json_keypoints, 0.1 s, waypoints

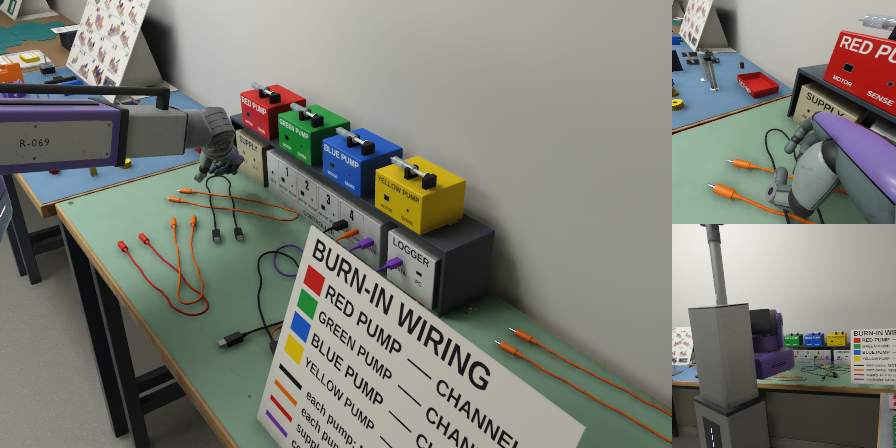R 457 516 859, -39 25 -89, 56 83 -2, 7, tips 18 29 104, 18 66 105, 6 37 87, -9 31 79, -19 32 71. Base. Camera 483 -861 1530, 16 84 -51, 98 -20 -1
{"arm": {"points": [503.8, 486.0, 965.7, 449.2, 504.6, 859.6, 464.5, 527.1, 859.2], "thumb": [17.7, 29.1, 103.6], "index": [18.0, 66.2, 105.1], "middle": [6.1, 36.5, 86.6], "ring": [-9.2, 31.5, 78.5], "little": [-18.7, 32.2, 70.7]}, "base": [0.0, 0.0, 0.000]}

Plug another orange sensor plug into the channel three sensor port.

{"arm": {"points": [495.7, 508.9, 960.4, 439.2, 521.3, 854.4, 450.9, 545.7, 854.4], "thumb": [17.7, 29.0, 103.6], "index": [17.8, 66.8, 105.0], "middle": [5.8, 36.0, 86.7], "ring": [-8.4, 31.4, 77.7], "little": [-18.2, 32.3, 71.1]}, "base": [0.4, 0.1, 0.001]}
